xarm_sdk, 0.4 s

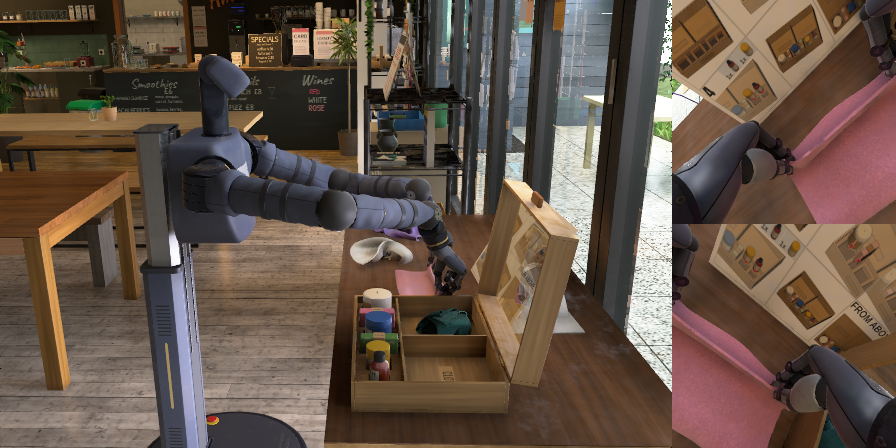R 646 -101 46, -27 -2 -96, 96 9 -27, 0, tips 16 40 125, 25 51 126, 5 50 126, -10 43 56, -22 42 51. L 639 112 44, -28 2 -96, -96 8 28, 0, tips 14 -42 126, 24 -53 126, 4 -52 126, -10 -43 56, -22 -42 51. Base. Camera 470 -1740 743, -6 95 -30, 100 6 -2
right.set_servo_cartesian([646.4, -101.5, 46.0, -164.0, -0.2, 95.4])
right.set_gripper_position(0)
right.move_thumb(16.0, 40.3, 125.1)
right.move_index(25.1, 51.2, 125.7)
right.move_middle(5.2, 49.7, 126.4)
right.move_ring(-9.7, 42.5, 56.0)
right.move_little(-21.9, 41.5, 50.7)
left.set_servo_cartesian([638.8, 112.5, 44.3, 163.8, 0.0, -94.9])
left.set_gripper_position(0)
left.move_thumb(13.9, -42.3, 125.7)
left.move_index(23.8, -52.8, 126.3)
left.move_middle(3.8, -51.7, 126.0)
left.move_ring(-10.5, -42.6, 55.9)
left.move_little(-21.9, -41.8, 50.9)
base.move(0.0, 0.0, 0.0)

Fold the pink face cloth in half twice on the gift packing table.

right.set_servo_cartesian([650.4, -101.2, 29.7, -163.4, -0.1, 95.4])
right.move_thumb(17.2, 63.7, 115.0)
right.move_index(21.1, 40.1, 120.9)
right.move_middle(5.0, 37.1, 119.4)
right.move_ring(-9.9, 42.1, 56.3)
right.move_little(-21.5, 41.4, 50.9)
left.set_servo_cartesian([641.7, 112.8, 29.0, 162.9, -0.2, -94.9])
left.move_thumb(17.7, -68.9, 115.5)
left.move_index(20.4, -39.5, 120.8)
left.move_middle(4.8, -40.5, 119.9)
left.move_ring(-10.6, -42.3, 56.1)
left.move_little(-21.5, -41.8, 50.8)
